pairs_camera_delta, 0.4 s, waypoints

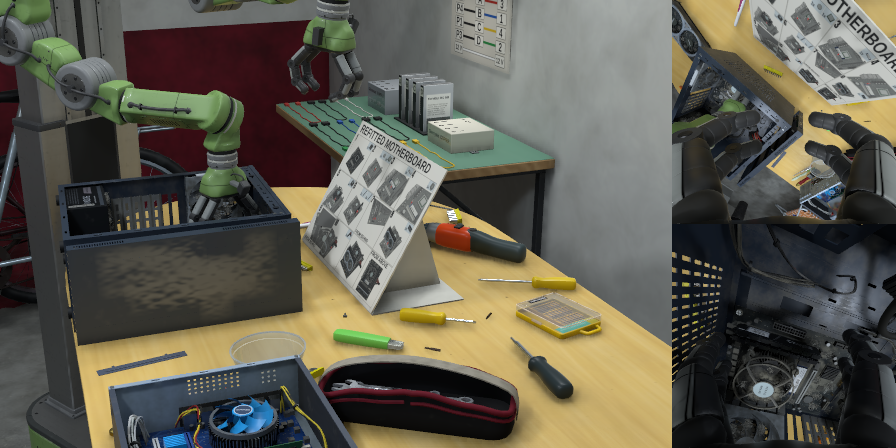R -222 25 1923, 1 94 33, -79 21 -57, 126, tips 18 -73 147, 18 74 147, -18 74 146, -18 -74 146. L -23 -242 1788, -11 90 41, 83 31 -46, 48, tips 18 32 134, 18 -32 134, -18 -32 134, -18 32 134. Base. Camera 759, -2 -94 -34

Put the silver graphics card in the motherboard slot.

R: position x=+0 y=+0 z=+0 rotation rx=-0.1 ry=+0.3 rz=-0.2 grip=-1 thumb thumb_x=+0 thumb_y=+0 thumb_z=+0 index index_x=+0 index_y=+0 index_z=+0 middle middle_x=+0 middle_y=+0 middle_z=+0 | L: position x=+1 y=+0 z=+0 grip=+78 thumb thumb_x=+0 thumb_y=+42 thumb_z=+13 index index_x=+0 index_y=-42 index_z=+13 middle middle_x=+0 middle_y=-41 middle_z=+13 ring ring_x=+0 ring_y=+42 ring_z=+13 | base forward=+0 left=-1 turn_left=+0.0
